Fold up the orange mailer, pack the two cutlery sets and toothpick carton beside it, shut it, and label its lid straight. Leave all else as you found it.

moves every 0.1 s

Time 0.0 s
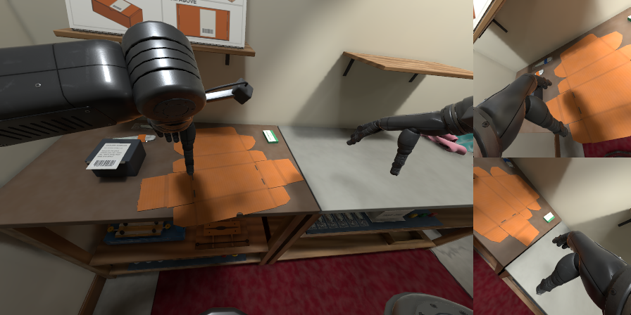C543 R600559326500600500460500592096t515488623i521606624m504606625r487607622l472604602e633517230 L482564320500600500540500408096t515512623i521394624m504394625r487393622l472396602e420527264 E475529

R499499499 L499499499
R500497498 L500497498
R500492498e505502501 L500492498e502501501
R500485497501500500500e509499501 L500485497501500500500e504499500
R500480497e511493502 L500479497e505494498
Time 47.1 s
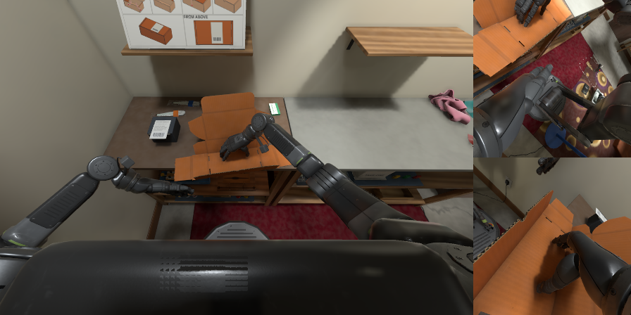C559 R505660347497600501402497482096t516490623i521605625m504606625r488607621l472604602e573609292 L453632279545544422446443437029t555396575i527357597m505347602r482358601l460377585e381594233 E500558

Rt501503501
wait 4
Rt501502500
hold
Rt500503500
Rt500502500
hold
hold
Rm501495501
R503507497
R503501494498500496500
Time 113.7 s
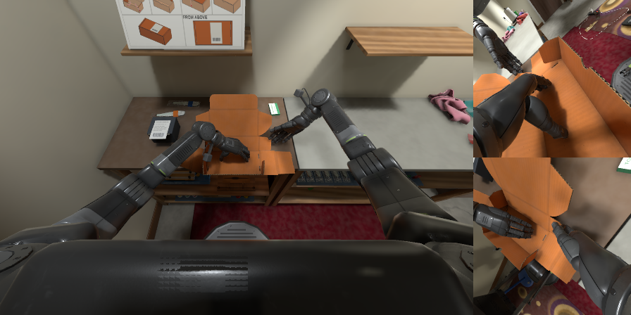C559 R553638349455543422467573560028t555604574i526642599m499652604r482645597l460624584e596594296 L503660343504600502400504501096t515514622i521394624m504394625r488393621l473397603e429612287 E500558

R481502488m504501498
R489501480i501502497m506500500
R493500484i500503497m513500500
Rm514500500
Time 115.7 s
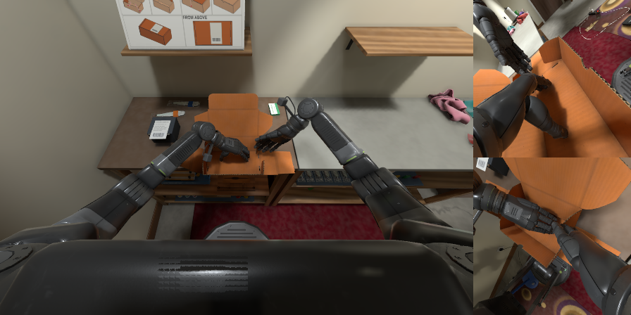C559 R534634333455545423468573561029t555604574i531641599m500655599r482645597l460624584e600603287 L503660344503600502400503500096t515514622i521394624m504394625r488393621l473397603e429612287 E500558

R481510516i494504495m511494507
R487508512i493504496m513497504
Ri491504495m515499501
Ri491503496m514504496
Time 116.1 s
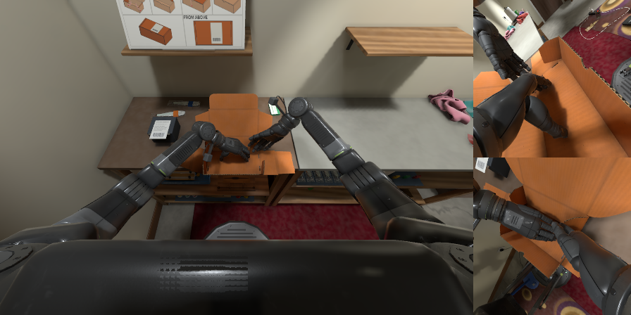C559 R530636337456544422467573559025t555604574i532644596m501644612r482645597l460624584e594603290 L503660344503600502400503500096t515513622i521394624m504393625r488393621l473397603e429612287 E500558

Ri490500500m515506493
Ri490502496m514509490
Ri489499500m513511488
Ri489502495m511512487
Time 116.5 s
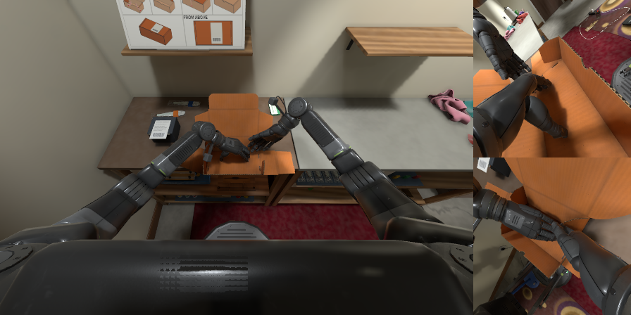C559 R529636336457543421466573559024t555604574i531643597m505642612r482645597l460624584e594603291 L503660344503600502400503500096t515513622i521394624m504393625r488393621l473397603e429612287 E500558

R501500504i488499500m511513486
Ri487502495m511515484
Ri487499499m511513487
Ri486502495 Lm501517502
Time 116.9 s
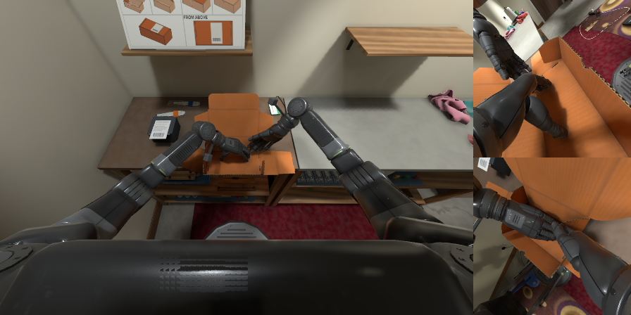C559 R529636336457542420465574558025t555604574i530644597m505644612r482645597l460624584e594603291 L503660344503600502400503500096t515513622i521394624m504393625r488393621l473397603e429612287 E500558

Ri485499498m511513484
Ri485501494m511514483
R505499503i485501495m511514482
R515495493i495501497m508512483
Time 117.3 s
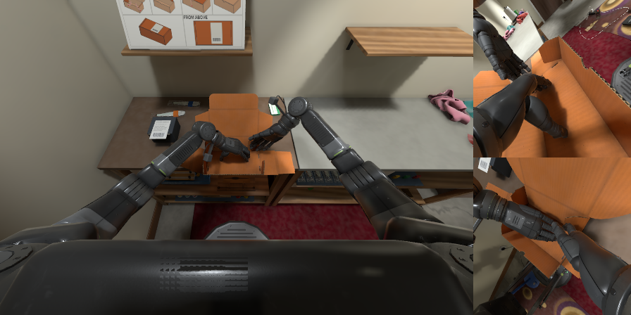C559 R530636337456543421465573559032t555604574i521646591m510655599r482645597l460624584e594602291 L503660343503600502400503500096t515513622i521394624m504393625r488393621l473397603e429612287 E500558

R527490482i502499503m506507489
R538491480i503498505m497500501
R545495481m493497505 Lm501517503
R548498480i503499502m493493510
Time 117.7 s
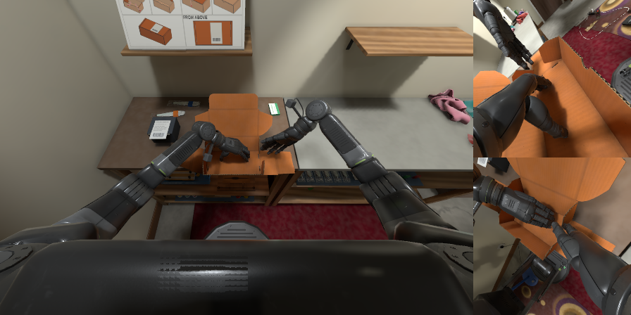C559 R544633329455544422466572560033t555604574i524645594m508659595r482645597l460624584e607602281 L503660344503600502400503500096t515514622i521394624m504394625r488393621l473397603e429612287 E500558

R545500480500500500500i503498502m496494507
R532504489505501504500
R517508501510503508500m499499500
R508511507513504510500m500499500
